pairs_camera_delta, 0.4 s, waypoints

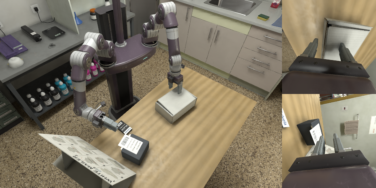R -138 176 976, 89 41 -22, 11 -65 -76, 30. L 229 -33 1229, 12 76 64, 61 45 -65, 70. Base. Camera 993, -1 -67 -74

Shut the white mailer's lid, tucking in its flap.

R: position x=-11 y=+49 z=+43 rotation rx=+1.7 ry=+0.9 rz=+0.7 | L: position x=+0 y=+10 z=+11 rotation rx=+1.3 ry=-0.8 rz=+0.5 grip=-1 | base forward=+0 left=+0 turn_left=+0.0
